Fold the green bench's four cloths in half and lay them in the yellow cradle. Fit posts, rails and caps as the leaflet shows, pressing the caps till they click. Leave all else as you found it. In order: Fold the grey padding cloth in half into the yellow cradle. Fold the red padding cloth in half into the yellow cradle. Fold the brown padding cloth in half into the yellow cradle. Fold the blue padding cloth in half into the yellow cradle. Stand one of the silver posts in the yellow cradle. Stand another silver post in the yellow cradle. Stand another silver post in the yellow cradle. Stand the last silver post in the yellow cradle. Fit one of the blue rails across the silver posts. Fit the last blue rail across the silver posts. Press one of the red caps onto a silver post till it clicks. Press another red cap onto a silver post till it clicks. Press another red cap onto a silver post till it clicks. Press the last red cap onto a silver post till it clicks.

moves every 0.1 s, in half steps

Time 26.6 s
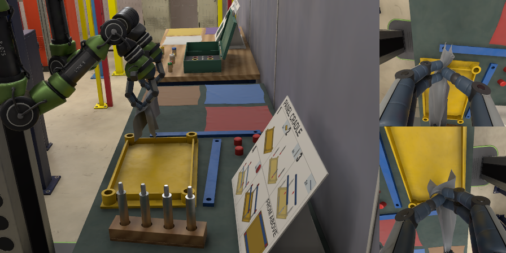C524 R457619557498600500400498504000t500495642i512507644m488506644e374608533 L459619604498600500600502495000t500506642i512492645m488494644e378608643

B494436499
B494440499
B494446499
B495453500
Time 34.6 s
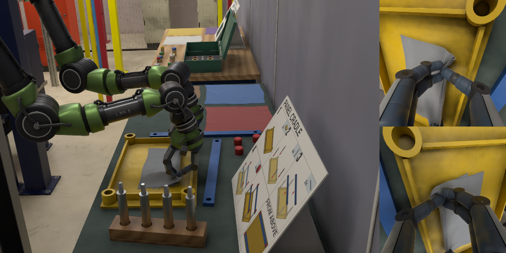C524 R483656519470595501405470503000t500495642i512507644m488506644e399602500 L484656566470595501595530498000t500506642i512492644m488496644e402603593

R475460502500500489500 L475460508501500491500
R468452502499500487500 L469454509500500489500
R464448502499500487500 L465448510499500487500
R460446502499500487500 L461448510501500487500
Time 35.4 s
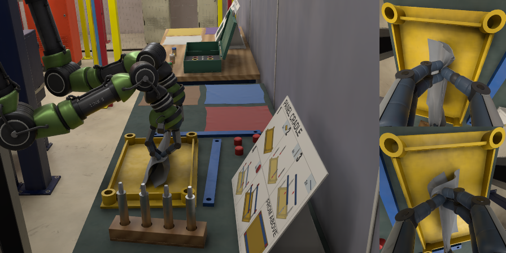C524 R472641521484599501401484503000t500495642i512507644m488506644e384606498 L473641568484599500599516497000t500506642i512492644m488495644e387607598

R445456497500500489500 L447456503500500489500
R443466498500500489500 L445466504501500491500
R443472498499500492500 L442472503501500491500
R441478499499500492500 L439480504501500491500
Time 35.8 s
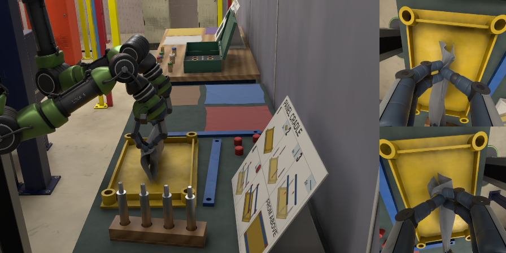C524 R463634521491600501400491502000t500495642i512507644m488506644e374608496 L465634568490599500599510497000t500506642i512492644m488495644e379608601

R439482500500500494500 L437482505501498491500
R435486499500502494500 L435486506
R433488500500500494500 L435486506500500494500
R435490501500500494500 L437490505500500496500
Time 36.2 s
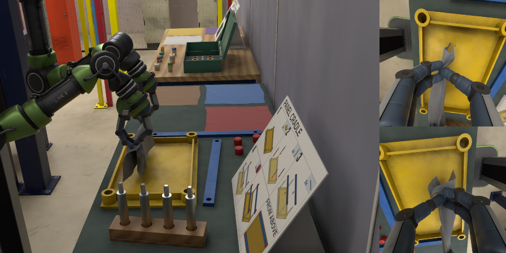C524 R453632521495600500400495503000t500495642i512507644m488506644e364608492 L455632568494600500600506498000t500506642i512492644m488496644e369608605

R439492500 L441492505500500496500
R450494499i500487494 L450496504
R461498499499500498500 L460498504501500497500
R476498499 L476498504
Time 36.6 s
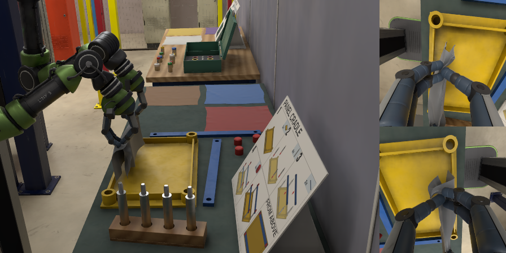C524 R445631522497600500400497502000t500495642i512507644m488506644e357607488 L446631569497600500600503498000t500506642i512492644m488496644e362607610

L488498503
hold
hold
hold
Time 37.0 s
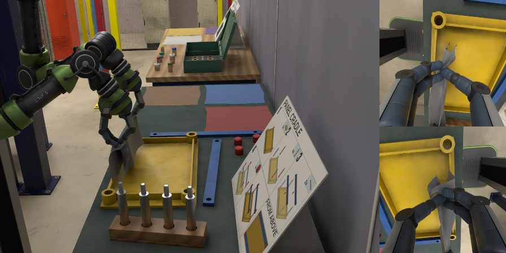C524 R444631522497600500400497503000t500495642i512507644m488506644e355607488 L445631569497600500600503498000t500506642i512492644m488496644e361607611

hold
hold
hold
hold
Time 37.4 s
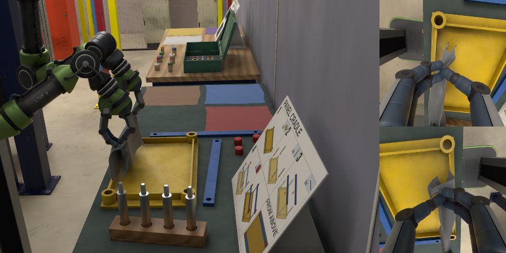C524 R444631522497600500400497502000t500495642i512507644m488506644e355607488 L445631569497600500600503498000t500506642i512492644m488496644e361607611

hold
hold
R497508497 L497508503
R498516496 L496516502
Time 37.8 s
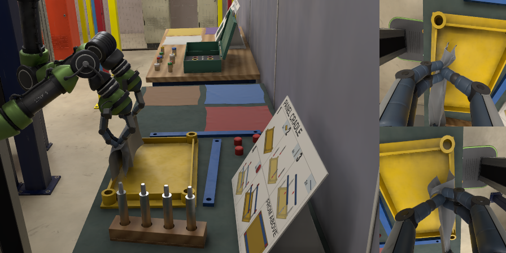C524 R444631522497600500400497502000t500495642i512507644m488506644e355607488 L445631569497600500600503498000t500506642i512492644m488496644e361607611

R499526498499502503500 L498528501501500502500
R502532499 L501532502
R504534498500502504500 L505534502500500504500
R510530498500500506500 L512532502500500506500
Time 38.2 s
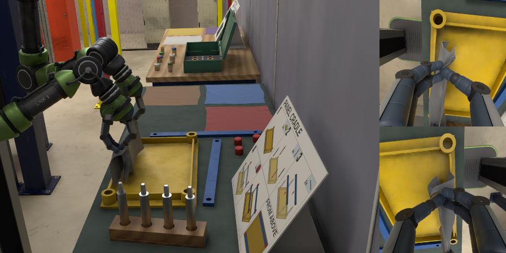C524 R444636522496600500400496503000t500495642i512507644m488506644e355607488 L445636569496600500600504497000t500506642i512492644m488496644e360607611

R523524497499500509500 L524524501499500509500
R536518498500500511500 L535518500500500511500
R546514496499500513500 L544512501501500513500
R549510497502500514500 L548510499502500514500
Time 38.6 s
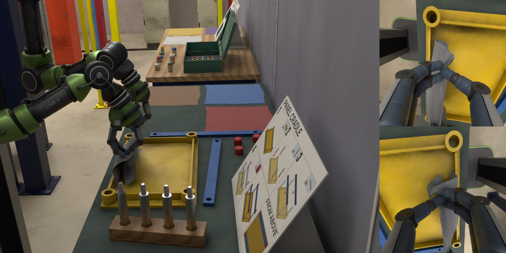C524 R449640522490599500401490503000t500495642i512507644m488506644e361608491 L450640568490599500599510497000t500506642i512492644m488496644e365607607

R548508495500500515500 L548508499502500514500
R546506496501500513500 L548506499499500513500
R546504496499500513500 L546504500501500513500
R544504497500500511500 L546504500501500513500
